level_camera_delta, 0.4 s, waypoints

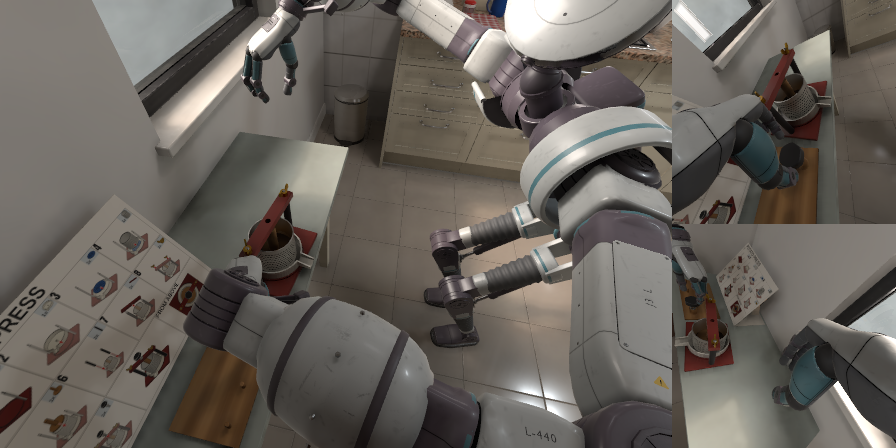R -143 390 750, 0 100 -1, -87 0 -50, 41, tips 21 27 153, 30 89 154, 6 89 154. L -149 603 287, 0 100 -1, 33 -1 -94, 39, tips 21 -17 153, 21 -99 155, 9 -54 93. Base. Camera 715, 2 77 64, 100 -2 0

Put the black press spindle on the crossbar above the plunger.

R500500500500500500501t500500500i500500500m500500500 L498528502501501501500t500500500i500500500m500500499 B500500500
